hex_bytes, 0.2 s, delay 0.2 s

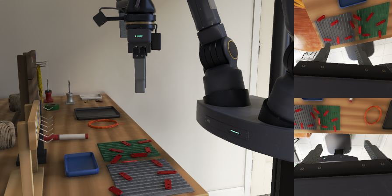R -49 -17 954, 0 100 0, -38 0 92, 110. L -14 100 709, 1 100 0, 3 0 100, 65. Camera 303, 0 18 98, 100 0 0

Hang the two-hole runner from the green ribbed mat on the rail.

80080080080080080000092B98296F7E77FA974C3F
